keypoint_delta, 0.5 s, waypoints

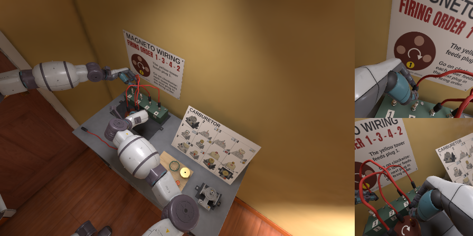R -174 789 563, -22 66 72, 97 4 26, 2, tips 21 44 154, 24 76 156, 9 56 78. L -213 754 763, 72 66 -22, -25 -4 -97, 2, tips 20 -44 153, 23 -76 155, 9 -56 78. Base. Camera 953, 6 83 56, 100 -8 0

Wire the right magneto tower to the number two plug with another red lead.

R472519510510501502501499500t501510497i501490497m500500500 L515517473501501508499500499t503490497i501510498 B500500500
